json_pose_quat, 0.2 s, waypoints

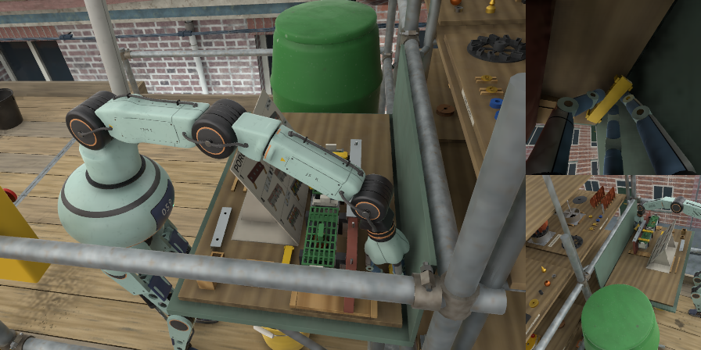R 740 -183 55, 27 -4 -96, 96 -5 27, 23, tips 0 -23 150, 13 13 155, -15 9 156. Base. Camera 620 -771 879, -21 73 -65, 98 18 -11
{"arm": {"position": [0.740, -0.183, 0.055], "rotation": [0.110, 0.720, 0.680, 0.086], "gripper": 0.023, "thumb": [0.000, -0.023, 0.150], "index": [0.013, 0.013, 0.155], "middle": [-0.015, 0.009, 0.156]}, "base": [0.000, 0.000, 0.000]}

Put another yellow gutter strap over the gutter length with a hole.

{"arm": {"gripper": 0.019, "thumb": [0.000, -0.020, 0.149], "index": [0.013, 0.012, 0.155], "middle": [-0.015, 0.008, 0.155]}}
